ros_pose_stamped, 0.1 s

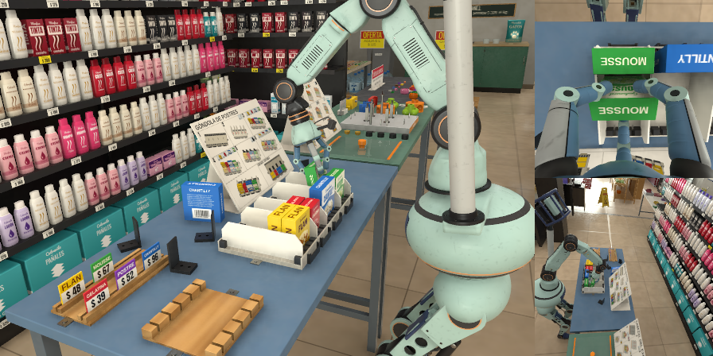R 332 75 118, -38 -2 -93, 38 91 -17, 41, tips 0 -27 145, 23 10 145, -29 17 147. Base. Camera -217 1225 565, 50 -79 -35, -85 -53 -3
pose: {position: {x: 0.3322, y: 0.0747, z: 0.1179}, orientation: {x: -0.207, y: -0.959, z: 0.051, w: 0.185}}
gripper: {position: 0.0414}
thumb: {thumb_x: 0.0000, thumb_y: -0.0271, thumb_z: 0.1451}
index: {index_x: 0.0229, index_y: 0.0102, index_z: 0.1447}
middle: {middle_x: -0.0295, middle_y: 0.0167, middle_z: 0.1471}
base: {forward: 0.0000, left: 0.0000, turn_left: 0.000}

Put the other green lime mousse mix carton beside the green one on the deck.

pose: {position: {x: 0.3288, y: 0.0747, z: 0.1042}, orientation: {x: -0.208, y: -0.960, z: 0.050, w: 0.183}}
gripper: {position: 0.0267}
thumb: {thumb_x: 0.0000, thumb_y: -0.0242, thumb_z: 0.1442}
index: {index_x: 0.0170, index_y: 0.0111, index_z: 0.1430}
middle: {middle_x: -0.0165, middle_y: 0.0091, middle_z: 0.1428}
base: {forward: 0.0000, left: 0.0001, turn_left: 0.000}
